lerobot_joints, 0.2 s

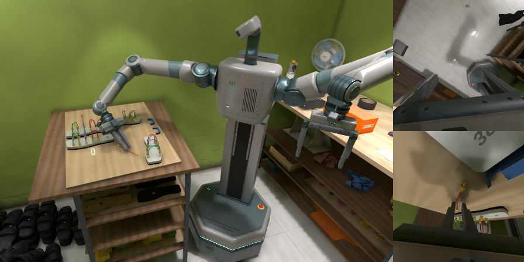R joints 61 91 -91 90 143 -64 73, 415 -522 38, 12 71 -69, -99 17 0, 19. L joints -21 128 28 117 122 -76 39, 472 380 319, 0 0 -100, 0 -100 0, 128. Torso joints 682. Base. Camera 1315 276 833, -79 -34 -51, -42 91 4
{"right_j1.pos": 60.9, "right_j2.pos": 91.1, "right_j3.pos": -90.7, "right_j4.pos": 90.5, "right_j5.pos": 143.1, "right_j6.pos": -63.9, "right_j7.pos": 72.7, "right_grip.pos": 15, "left_j1.pos": -21.2, "left_j2.pos": 127.6, "left_j3.pos": 27.7, "left_j4.pos": 117.3, "left_j5.pos": 122.1, "left_j6.pos": -76.1, "left_j7.pos": 39.4, "left_grip.pos": 100, "t1.pos": 682.4, "forward.pos": 0.0, "left.pos": 0.0, "turn_left.pos": 0.0}

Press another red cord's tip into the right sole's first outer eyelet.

{"right_j1.pos": 60.8, "right_j2.pos": 88.0, "right_j3.pos": -90.3, "right_j4.pos": 87.1, "right_j5.pos": 147.8, "right_j6.pos": -69.7, "right_j7.pos": 67.9, "right_grip.pos": 15, "left_j1.pos": -21.2, "left_j2.pos": 127.6, "left_j3.pos": 27.7, "left_j4.pos": 117.2, "left_j5.pos": 122.1, "left_j6.pos": -76.1, "left_j7.pos": 39.4, "left_grip.pos": 100, "t1.pos": 682.4, "forward.pos": 0.1, "left.pos": -0.1, "turn_left.pos": 0.0}
